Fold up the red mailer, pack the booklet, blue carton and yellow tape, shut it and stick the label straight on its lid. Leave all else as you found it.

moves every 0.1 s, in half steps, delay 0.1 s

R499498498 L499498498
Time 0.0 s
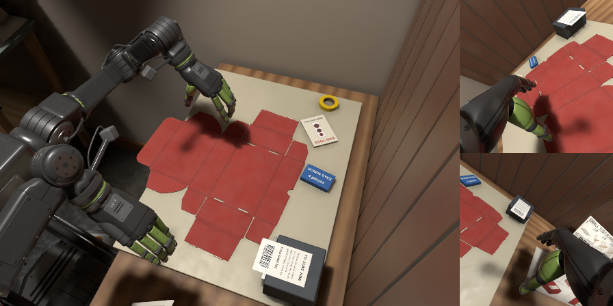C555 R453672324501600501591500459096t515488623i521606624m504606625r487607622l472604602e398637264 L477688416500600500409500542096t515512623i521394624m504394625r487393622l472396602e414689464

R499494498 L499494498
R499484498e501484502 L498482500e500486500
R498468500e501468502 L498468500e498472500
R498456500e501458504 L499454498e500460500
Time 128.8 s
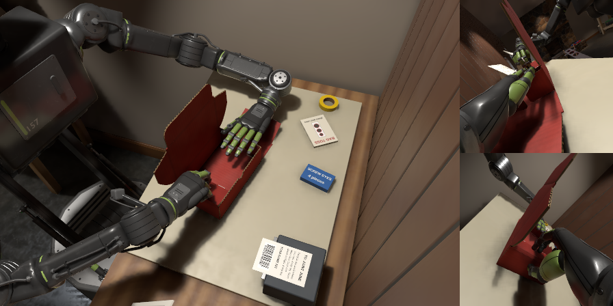C555 R472707366523591534553459575032t516526623i523572625m506574624r490540565l479539558e383683300 L497724413464583457540556573028t551395575i527356597m504347602r482356597l460377585e462692481

R501520498477500516500l500501499 Ll499505504
R501516496481500513500r500501500 Lt498499500l499506505
R500510494487494507500t500502500i500496500m500498500 Lt498500500l499504503
R500506494495486503500 Ll499504503
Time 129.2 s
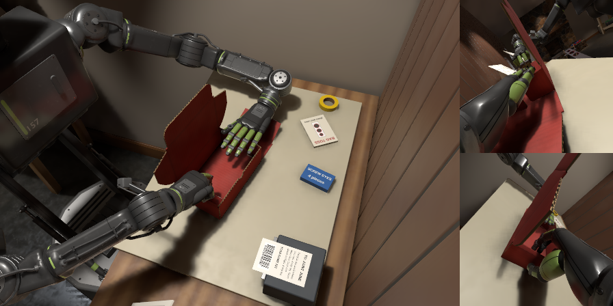C555 R472710366512598517556479580029t516527623i524571625m506573624r490541562l479540556e389677301 L497724413464583457540556573028t551394575i527356597m504347602r482356597l460377585e462692481

R499504496501482502500t500503500m500498500 L492526502t502501500l499503502
Ri499496500m500498500 Lt501501500l499503502
R499502498500496500500t500503500i499495500m500497500 Ll499502500
Rt500504499i500494499m500497500 Lt500500501l499502501
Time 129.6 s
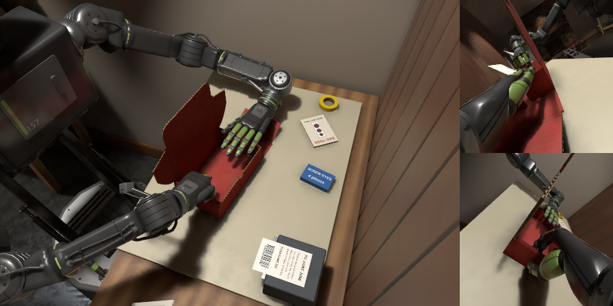C555 R472711365509598517549480585024t516530623i523569626m506570624r490541563l479540556e391676303 L497724413464583457540556573028t551395574i527356597m504347602r482356597l460376584e462692481

Rt500505499i500493499m500496500r500500499 Lt500500501l499501499
Rt500506498i500493498m500496499 Lt498500501l499501500
Rt500507499i499493499m500496499l500500499 Lt499501501l499502500
R500498500t500508498i499493498m500496499 Ll499501500
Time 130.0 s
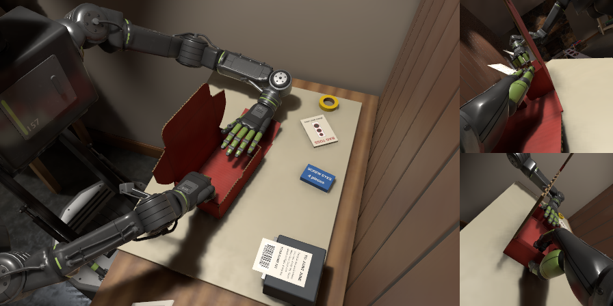C555 R472711365509598517548481585018t516533623i524566625m506566624r490541562l479540556e391676303 L497724413463583457539555573027t552394574i527356597m504347602r482356597l460374581e462692481

Rt500508498i499493498m500496499r500500499 Ll499501499
Rt501511497i499491498m500495499 Ll499504502
R498498501500498500500t501512496r500501499l500500499 Ll499503503
R498498501500492500500t501513496i499491498m500495499r500501498l500500498
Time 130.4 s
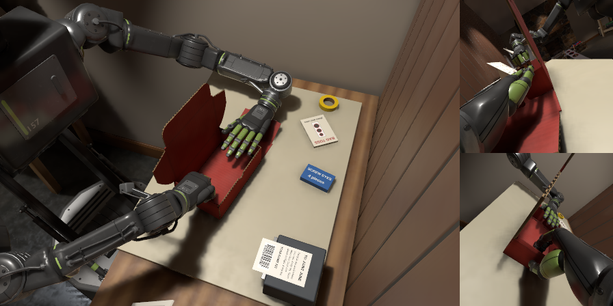C555 R472711365509598517548481585015t516534623i523564625m506564624r490541561l479540555e391676303 L497725413461582459537555575027t551393571i527356597m504347602r482356597l460376581e462692480

R496498501500488500500t501514495i499490497m500494498r500500497 L496518499t500502505l498501502
Rt500509498i499492498m500497499r499500497l500501498 L496520501l499502503
Rt500505499i500494499m500499500l500501498 Lt499503506l499503504
Rt500503499i500495499m500501500r500501498 Ll499503505
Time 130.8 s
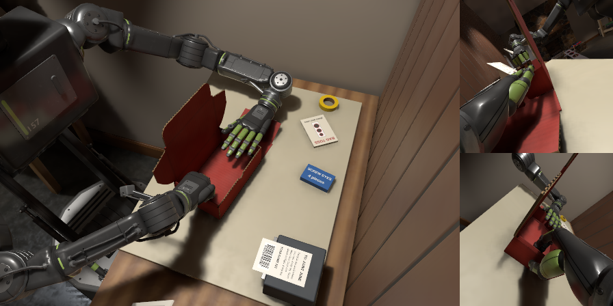C555 R472711365509598517544481588014t516535623i523564626m507563624r490541558l478541553e392676303 L497725413461582459538555574026t552393571i527356597m504347602r482356597l460375581e462692480

Rt500502499i500496499r500501499 Lt497503506
R498502499t501510497i499492498m500497499r500500501l501500501 Lt497503507
R497508497t502523491i498486495m499490496 Lt497503507l499504505
R497510497t503524491m499490496 L494524500
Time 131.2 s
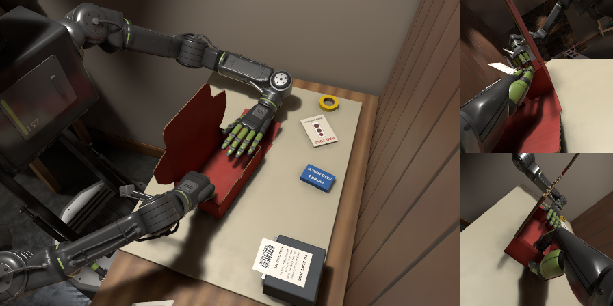C555 R472711365509598517543481588015t516534623i524564626m507564624r490542557l478541552e392676304 L497725413461582458538555574027t551394573i527356597m504347602r482356597l460375582e462692480

Rt503523491i498484495m499490496 Ll499504505
Rt503523490m500489495 Lt498503506l499504505
Rt503524489i498483494 L496524501
Rr500501499 Lt498503506
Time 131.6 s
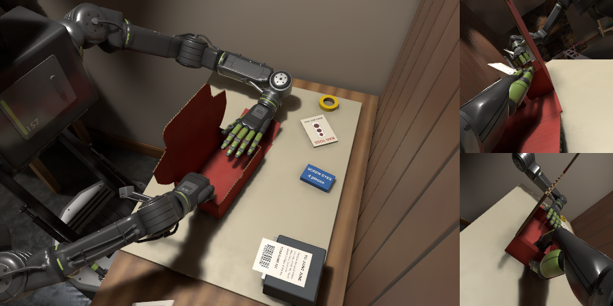C555 R471711365509598517544480588011t516537623i524563626m506562624r490542559l479541553e391677303 L497724413461582458538555574028t550394574i527356597m504347602r482356597l460376584e462692480

Rt503525488i497482493m499488495l500500499 Lt498503506
L494524502t499504505l499504505
Rt503527487i497481492m499487494 Lt500504505
Lt500503505l499504505
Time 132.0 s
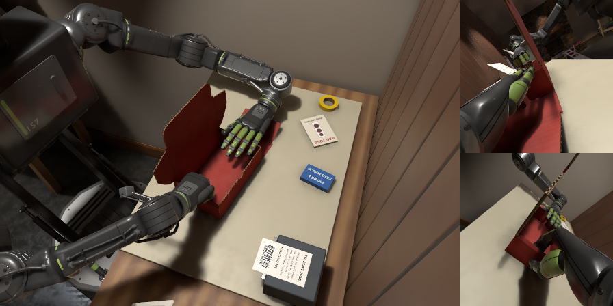C555 R471711365509598517544481588010t516538622i524563626m507562624r490543558l478541552e391677303 L497724413461582458538555574028t550395575i527356597m504347602r482356597l460377584e462692480

Rt504528486i497480492m499486494r500500499
R498506501i496481493m499487494 L494524502t499502504
Rt501514494i498491497m499494497
Rt500499500i501500500m500501500r500500501 Lt500502503
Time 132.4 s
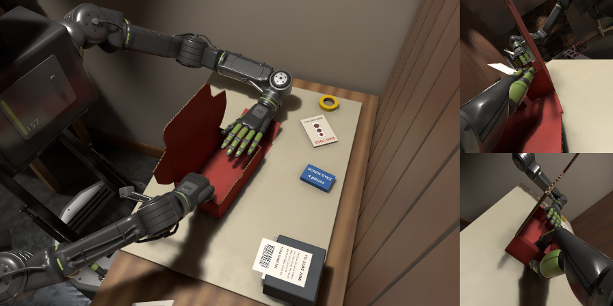C555 R471711365509598517544481588010t516538622i524563625m507562624r490542557l478541552e391677303 L497724413462582458538555574029t551395576i527356597m504347602r482356597l460376584e462692480

R501506502t500497500i501502500m500502500 Lt499502503
hold
Rm500501500 Ll500504505
Lt499501502
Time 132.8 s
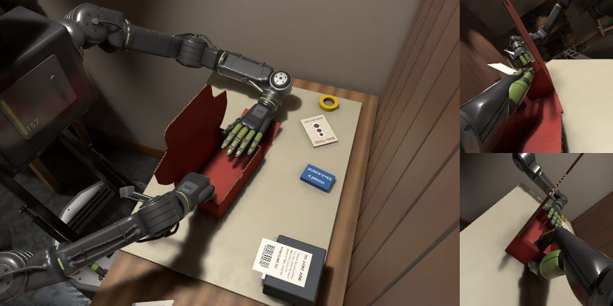C555 R471712365509598517543481588017t516534623i524566626m507565624r490542558l478541552e391677304 L497724413462582458538555574028t549395576i527356597m504347602r482356597l460376584e462692480

Ll500504505
Rt500501500
Lt499500501l499506506
R500500500t500496502i500498500m499501501r500498508l501498507
Rt500500501i499496499m499499500r500498507l501498506
